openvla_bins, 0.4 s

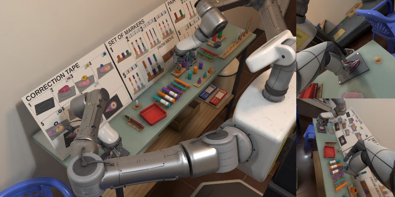R 148 -131 1383, 0 69 72, -100 7 -7, 7, tips 16 33 134, 17 67 135, 7 47 80, -11 43 71. L -147 217 1297, 6 68 74, -80 -41 44, 5, tips 17 -35 123, 18 -67 124, 7 -47 79, -11 -44 70. Base. Camera 1123, 0 -69 -72

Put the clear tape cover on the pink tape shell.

128 128 128 128 128 128 18 128 128 128 128 128 128 128 128 128 128 128 128 128 122 121 128 128 128 14 128 128 128 128 129 127 128 128 128 128 128 128 128 128 128
